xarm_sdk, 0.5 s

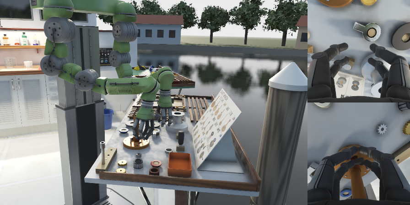R 425 1 60, -1 -17 -99, -4 -99 17, 0, tips 18 -9 144, 18 7 144, -18 19 147, -18 -16 147. L 410 182 85, 0 0 -100, -83 56 0, 46, tips 18 31 146, 18 -31 147, -18 -30 147, -18 30 147. Base. Camera 1178 -772 549, -64 72 -28, 74 67 2
right.set_servo_cartesian([425.2, 0.8, 60.4, 170.4, 0.3, -2.1])
right.set_gripper_position(0)
right.move_thumb(18.4, -8.9, 144.3)
right.move_index(18.4, 7.0, 143.6)
right.move_middle(-18.4, 18.8, 146.8)
right.move_ring(-18.4, -16.2, 147.0)
left.set_servo_cartesian([410.0, 182.1, 85.0, -179.9, 0.1, -123.8])
left.set_gripper_position(309)
left.move_thumb(18.4, 30.8, 146.3)
left.move_index(18.4, -31.0, 146.8)
left.move_middle(-18.4, -30.4, 146.6)
left.move_ring(-18.4, 30.5, 146.6)
base.move(0.0, 0.0, 0.0)

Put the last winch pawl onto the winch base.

right.set_servo_cartesian([415.7, 15.9, 41.9, 170.0, 4.2, 15.7])
right.move_thumb(18.4, 1.7, 139.0)
right.move_index(18.4, -6.9, 135.6)
right.move_middle(-18.4, -6.9, 135.8)
right.move_ring(-18.4, 8.8, 134.9)
left.set_servo_cartesian([410.1, 182.3, 84.9, -179.9, 0.0, -123.8])
left.set_gripper_position(310)
left.move_thumb(18.4, 30.9, 146.3)
left.move_index(18.4, -31.1, 146.8)
left.move_middle(-18.4, -30.5, 146.6)
left.move_ring(-18.4, 30.6, 146.5)
base.move(0.2, 0.1, 0.0)
